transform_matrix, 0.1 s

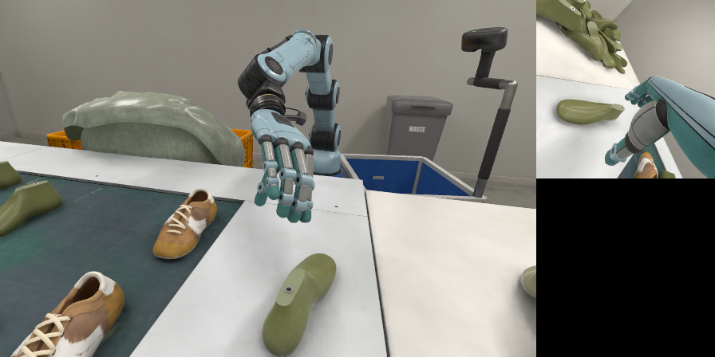R 460 908 142, 15 36 -92, -50 83 25, 113, tips 18 -10 148, 25 121 149, 5 121 149, -15 122 145, -33 121 124. Camera 464 1353 363, 3 -93 -37, -100 -4 2
matrix: -0.850 -0.505 0.151 0.460 -0.427 0.828 0.364 0.908 -0.309 0.245 -0.919 0.142; gripper: 0.113; thumb: 0.018 -0.010 0.148; index: 0.025 0.121 0.149; middle: 0.005 0.121 0.149; ring: -0.015 0.122 0.145; little: -0.033 0.121 0.124

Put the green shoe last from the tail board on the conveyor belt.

matrix: -0.692 -0.722 0.019 0.432 -0.643 0.627 0.440 0.929 -0.330 0.293 -0.898 0.141; thumb: 0.018 -0.009 0.148
